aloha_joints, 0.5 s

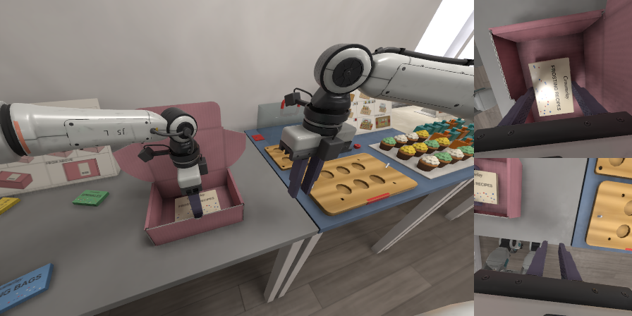R joints 118 60 -97 121 111 -98 62, 361 -249 147, -1 0 -100, -1 -100 0, 26. L joints 108 7 -111 80 -68 75 -23, 479 0 40, -1 0 -100, 100 1 -1, 84. Torso joints 296. Base. Camera 153 -26 439, 77 -24 -60, -29 -96 0
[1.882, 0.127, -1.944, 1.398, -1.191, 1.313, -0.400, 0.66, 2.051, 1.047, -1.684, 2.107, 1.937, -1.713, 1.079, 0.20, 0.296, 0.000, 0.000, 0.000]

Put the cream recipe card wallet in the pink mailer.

[1.844, 0.124, -1.965, 1.401, -1.222, 1.276, -0.393, 0.77, 2.051, 1.047, -1.684, 2.107, 1.937, -1.713, 1.079, 0.20, 0.296, 0.000, 0.000, 0.000]
